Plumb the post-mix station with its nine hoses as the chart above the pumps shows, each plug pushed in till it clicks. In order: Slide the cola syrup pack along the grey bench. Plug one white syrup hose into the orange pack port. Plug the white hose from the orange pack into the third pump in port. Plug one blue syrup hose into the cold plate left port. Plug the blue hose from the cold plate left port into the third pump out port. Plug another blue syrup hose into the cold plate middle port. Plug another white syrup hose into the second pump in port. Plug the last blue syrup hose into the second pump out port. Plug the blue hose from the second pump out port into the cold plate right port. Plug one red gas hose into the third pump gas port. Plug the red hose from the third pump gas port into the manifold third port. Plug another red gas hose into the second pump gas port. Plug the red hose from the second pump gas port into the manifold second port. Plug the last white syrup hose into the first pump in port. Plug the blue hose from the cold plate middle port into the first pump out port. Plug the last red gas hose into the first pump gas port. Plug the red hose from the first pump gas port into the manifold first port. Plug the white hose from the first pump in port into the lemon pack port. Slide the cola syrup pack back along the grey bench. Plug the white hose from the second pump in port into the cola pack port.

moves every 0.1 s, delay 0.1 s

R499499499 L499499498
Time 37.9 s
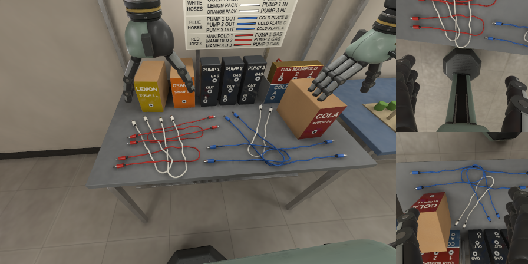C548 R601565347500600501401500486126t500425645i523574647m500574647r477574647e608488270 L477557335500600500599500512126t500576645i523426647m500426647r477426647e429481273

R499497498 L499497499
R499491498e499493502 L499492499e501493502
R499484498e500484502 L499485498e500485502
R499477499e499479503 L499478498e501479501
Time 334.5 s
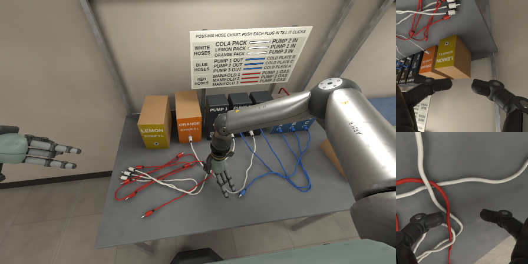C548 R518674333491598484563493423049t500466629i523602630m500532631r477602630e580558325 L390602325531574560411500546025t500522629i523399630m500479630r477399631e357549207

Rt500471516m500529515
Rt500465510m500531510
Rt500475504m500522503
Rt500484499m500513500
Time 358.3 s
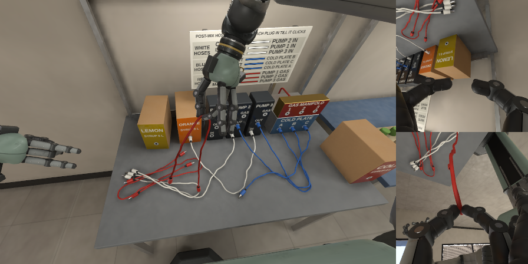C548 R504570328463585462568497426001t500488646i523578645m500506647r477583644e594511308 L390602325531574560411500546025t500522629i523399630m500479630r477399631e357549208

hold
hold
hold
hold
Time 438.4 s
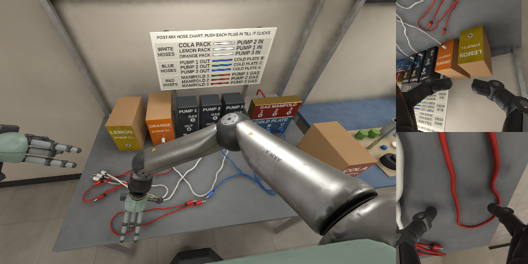C548 R434679299466593484511487401076t500453645i523603629m500546646r477602629e524577318 L390602326531574560411500546025t500522629i523399630m500479630r477399631e356549210

Rt500489501
hold
Rt500490501
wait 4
R505517500t500490501
hold
R505516500
Rt500491500
hold
R506514500
R507507500t500491501
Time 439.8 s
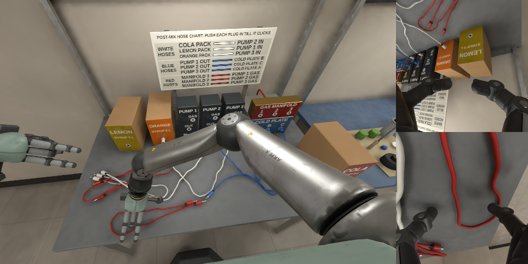C548 R434679299466593484511487401075t500454644i523603629m500546646r477602629e525577318 L390602326531574560411500546025t500522629i523399630m500479630r477399631e357549209

R509497501e502496502
R511484501e506488506
R508473500t500497500
R507472499t500504500
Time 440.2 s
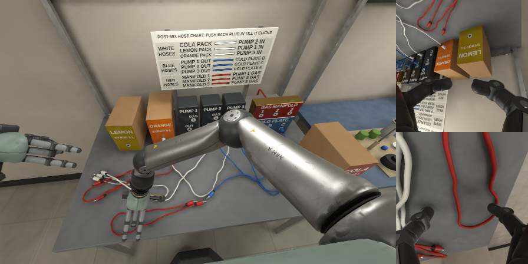C548 R438676299468593480511483402082t500447645i523603629m500546646r477603629e528574318 L390602325531574559411500546025t500522629i523399630m500479630r477399631e358549208

R505479498t500506499
R502489498
Rt500504500
Rt500502500
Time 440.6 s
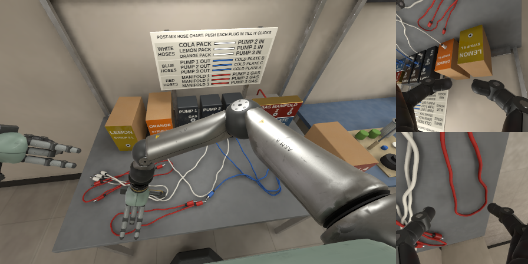C548 R439667299468592479511481402078t500451645i523603629m500546646r477603629e530570321 L390602325531574560411500546025t500522629i523399630m500479630r477399631e357549208

hold
R503498499
R507487501
R513475504500502501500
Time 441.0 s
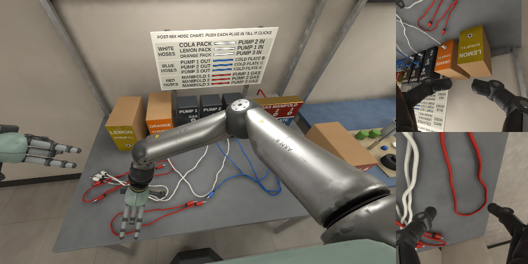C548 R439667299468592478511481402076t500452645i523603629m500546646r477603629e530570321 L390602325531574559411500546025t500522629i523399630m500479630r477399631e357549208

R525469509500504502500
R537469515500506502500
R546474520501507502500
R548480520500508503500e555485507
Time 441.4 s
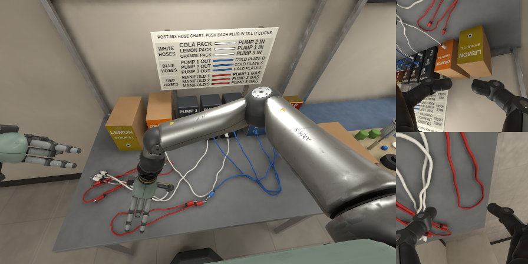C548 R449655303465592481506482402076t500452645i523603629m500546646r477603629e544563326 L390602325531574560411500546025t500522629i523399630m500479630r477399631e358549208

R549481521500508503500e560488502
R550482522500508503500e559489498
R549484521501508503500 Le500503503
R550484521501509503500
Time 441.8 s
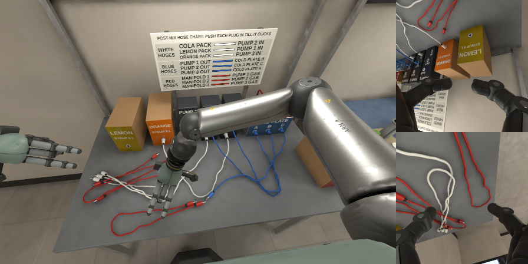C548 R469646312459590486495482402076t500452645i523603629m500546646r477603629e569558327 L390602325531574560411500546025t500522629i523399630m500479630r477399631e357549208

R550482522501509503500
R550485521500508503500
R550484522500508503500
R550484522501508503500
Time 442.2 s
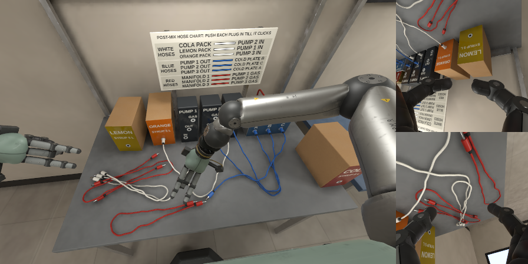C548 R490639322453588493482483403076t500452645i523603629m500546646r477603629e595554320 L390602325531574560411500546025t500522629i523399630m500479630r477399631e357549208

R550484522502509503500
R550484521502509503500
R549483520501509503500e539491466
R549482520501509503500e536491465
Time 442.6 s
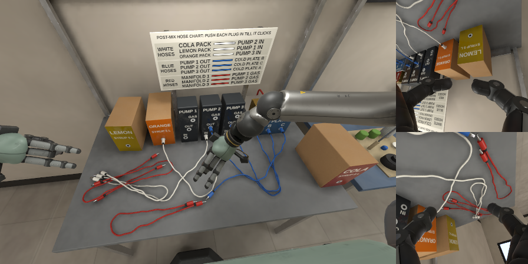C548 R512632332449586502471484406076t500452645i523603629m500546646r477603629e616552306 L390602325531574560411500546025t500522629i523399630m500479630r477399631e357549208

R551482519502509502500e534496462
R550483516503509502500e529501461 Le500504503
R550481515504510502500e526501460
R551479514505511503500
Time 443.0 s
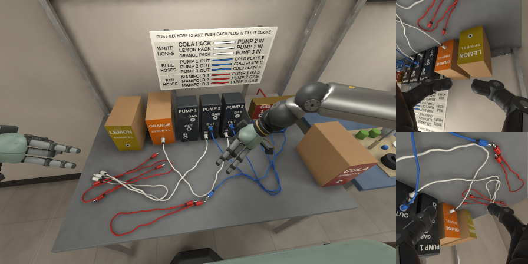C548 R533624341446583511459485410076t500452645i523603629m500546646r477603629e631549289 L390602325531574559411500546025t500522629i523399630m500479630r477399631e357549208

R551480511505511502500
R551479510505511502500
R550478509506511502500
R550477507506512501500
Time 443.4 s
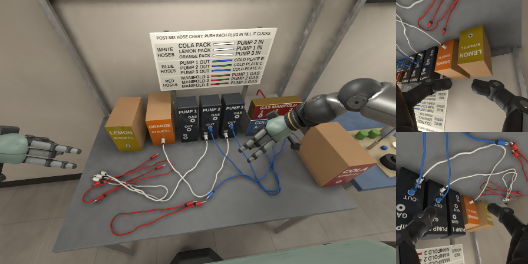C548 R555616347446580526445490417076t500452645i523603629m500546646r477603629e640551270 L390602325531574560411500546025t500522629i523399630m500479630r477399631e356549208

R548476505506512500500
R544478503507512500500
R536482500506510500500e504509471
R525487499504507500500
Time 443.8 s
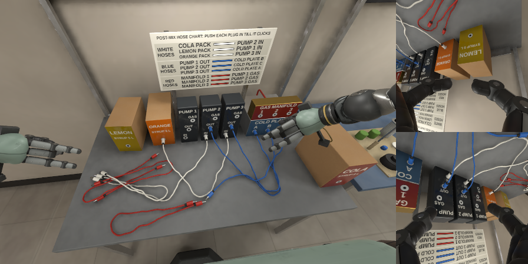C548 R576606350451576543431497428076t500452645i523603629m500546646r477603629e645553252 L389602325531574560411500546025t500522629i523399630m500479630r477399631e356549208

R512493499502504500500
R504498500501502499500
R500499500
hold
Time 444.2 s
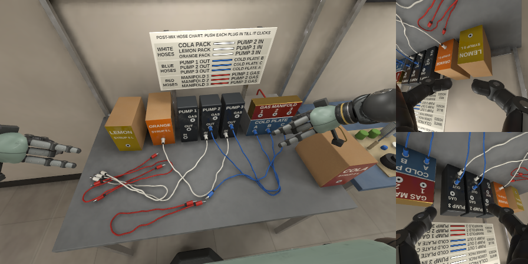C548 R583602350455574549426500433076t500452645i523603629m500546646r477603629e645555247 L389602325531574560411500546025t500522629i523399630m500479630r477399631e356549208

hold
hold
R500499498
R499499498
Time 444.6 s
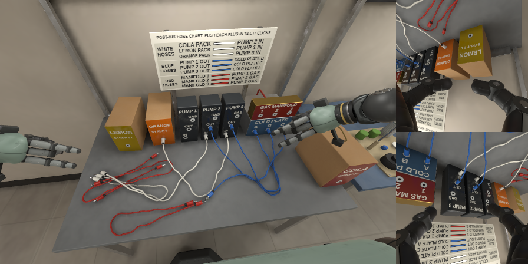C548 R583602350455575549426500433076t500452645i523603629m500546646r477603629e645555247 L390602325531574560411500546025t500522629i523399630m500479630r477399631e356549208

hold
hold
hold
R500499499 B500497500
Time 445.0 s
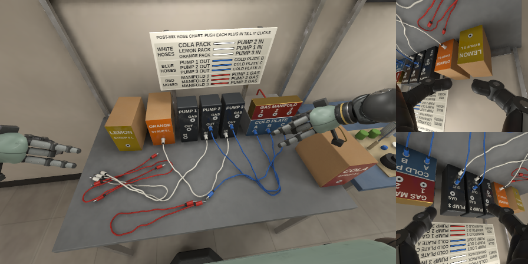C548 R583602350455575549426500433076t500452645i523603629m500546646r477603629e645555247 L390602325531574560411500546025t500522629i523399630m500479630r477399631e356549208

B500487500
B500472500
R505501500500500501500 B500459499
B500449499
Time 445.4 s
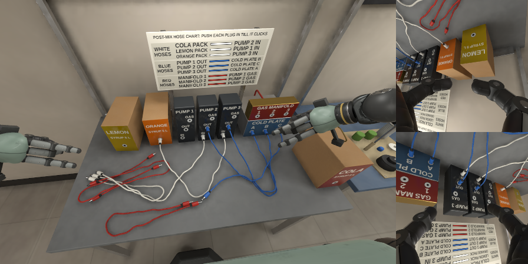C548 R584601350456575550426501433076t500452645i523603629m500546646r477603629e646555247 L391603325532574560411501546025t500522629i523399630m500479630r477399631e357549208

B500443499
B500440499
B500442498
B501448499
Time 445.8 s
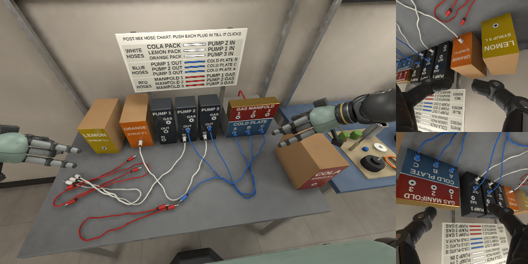C548 R582602350455574549426500433076t500452645i523603629m500546646r477603629e641555246 L389602325531574559411500546025t500522629i523399630m500479630r477399631e352549208

B501457499
B500470499
R496498498 B500485499
hold
